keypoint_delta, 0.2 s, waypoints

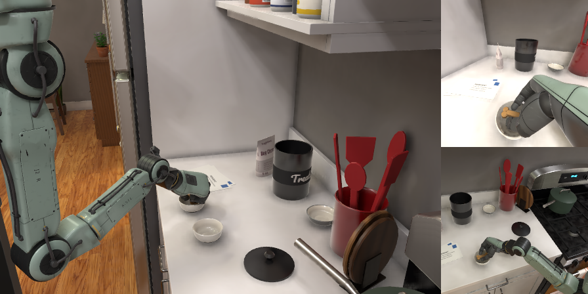R -94 657 1126, -12 84 53, 98 0 21, 8, tips 19 37 148, 21 76 150, 8 53 80, -13 49 71. Camera 707, 0 39 92, 100 0 0

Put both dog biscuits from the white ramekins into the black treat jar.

R508461502518499506502496503t501507498i501492498m500500497r500501498
